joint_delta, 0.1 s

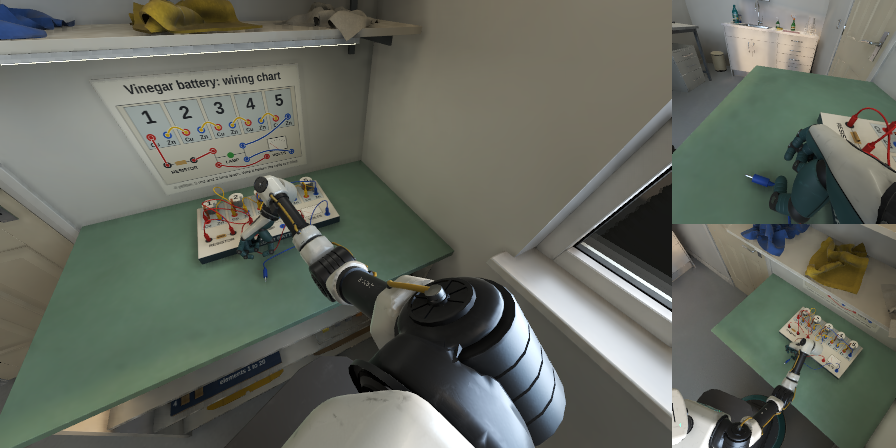R joints 41 13 67 58 -107 -39, 517 -186 899, -41 26 -87, 52 85 0, 13, tips 17 27 106, 17 67 108, 6 43 74, -10 41 66, -21 39 60. Torso joints 380. Base. Head -45 45. Camera 59 -61 1483, 49 -50 -72, -71 -71 1

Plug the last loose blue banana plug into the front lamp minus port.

R486502521505498507501t500500500m500500500r500500499l500500500 B500500500
